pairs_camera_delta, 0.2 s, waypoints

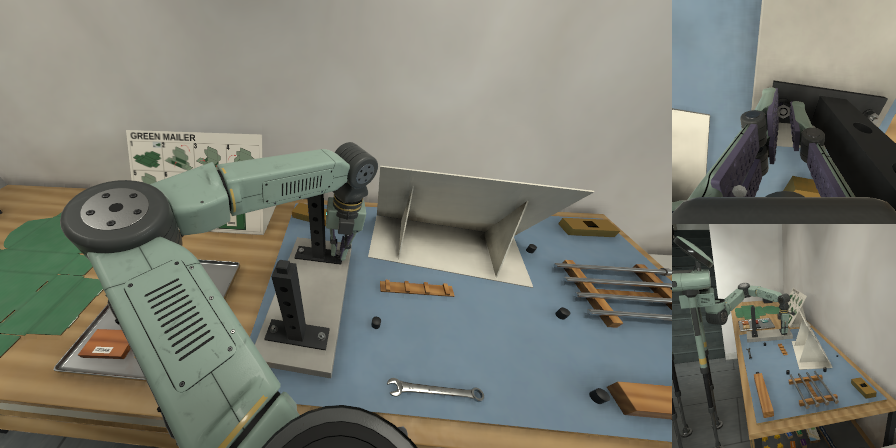R 7 66 661, -12 73 67, -99 -7 -9, 11. Base. Camera 558, 0 -75 -66

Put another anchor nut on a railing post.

position x=+0 y=+2 z=+1 grip=+10 | base forward=+0 left=+0 turn_left=+0.0
